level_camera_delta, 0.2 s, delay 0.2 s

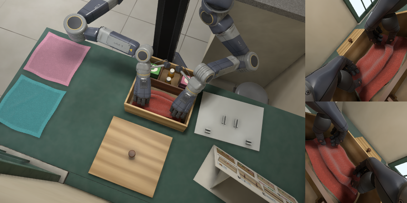R 35 1078 430, -2 100 -5, 1 -5 -100, 16, tips 15 32 124, 21 63 125, 4 62 125, -12 62 122, -28 64 109. L 182 1077 378, -2 100 -5, 64 5 77, 16, tips 15 -31 124, 21 -62 125, 4 -63 126, -13 -63 122, -28 -66 109. Base. Camera 1130, 6 93 36, 100 -7 0

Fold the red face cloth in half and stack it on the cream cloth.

R501503500500500500502t500498500i500501500m500501500r500502500l500502500 L500504500500500500501t500501500i500499500m500500501r500500500l500500500 B500500500
